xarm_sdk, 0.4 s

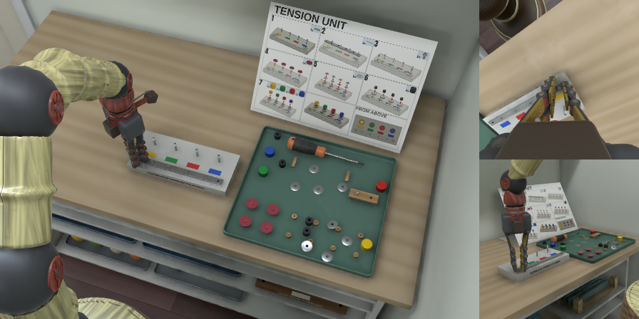R 476 291 55, -1 0 -100, 18 98 0, 15. Camera 35 -401 1153, 44 35 -83, 60 -80 -3
arm.set_servo_cartesian([476.0, 290.9, 54.6, -179.9, -0.3, 169.8])
arm.set_gripper_position(96)

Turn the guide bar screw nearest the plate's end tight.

arm.set_servo_cartesian([476.0, 290.5, 54.8, -180.0, -0.2, 173.5])
arm.set_gripper_position(39)
